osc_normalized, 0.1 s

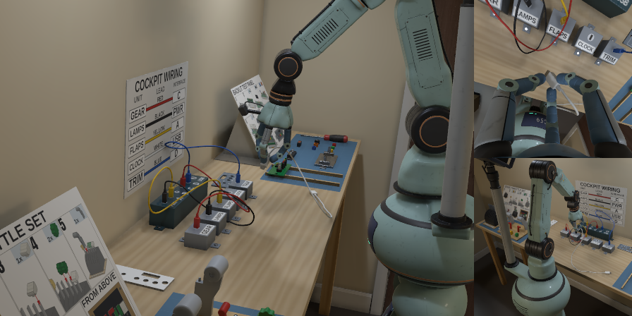R 398 52 190, 13 -1 -99, -12 -99 -1, 20, tips 0 -22 146, 16 6 148, -14 5 147. Base. Camera 95 1558 636, 24 -93 -29, -96 -27 7

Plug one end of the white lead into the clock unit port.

[0.083, -0.071, -0.008, -0.115, 0.026, 0.018, 0.93, 0.000, 0.000, 0.000, 0.000, 0.000, 0.000, 0.000, 0.000, 0.000, 0.000, 0.000, 0.000]
